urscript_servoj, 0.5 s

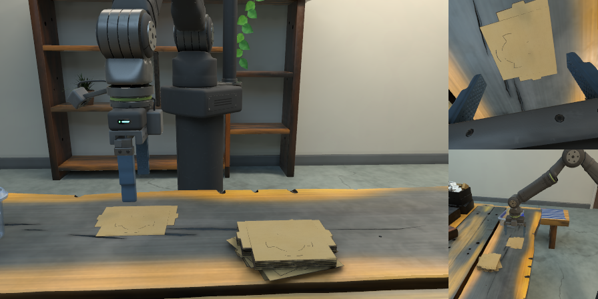R joints -38 62 67 0 52 83, 534 399 73, -1 0 -100, -71 -71 0, 110. Camera 829 850 268, -72 -64 -26, -66 75 1
servoj([-0.6592, 1.0735, 1.1616, 0.0043, 0.9109, 1.4433])
rq_move(0)

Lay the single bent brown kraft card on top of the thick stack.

servoj([-0.6617, 1.0909, 1.1604, -0.0030, 0.8882, 1.4504])
